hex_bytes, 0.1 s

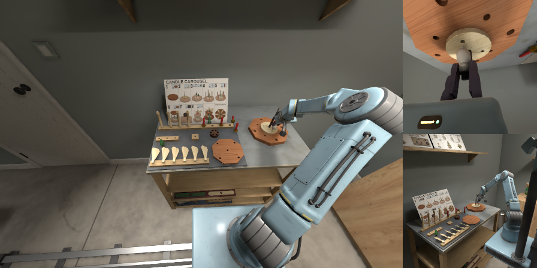R 445 559 600, -2 91 42, -100 0 -5, 18. Base. Camera 661, 0 73 68, 100 0 0

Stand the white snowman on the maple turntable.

80B7FA819800800800FFF800800800
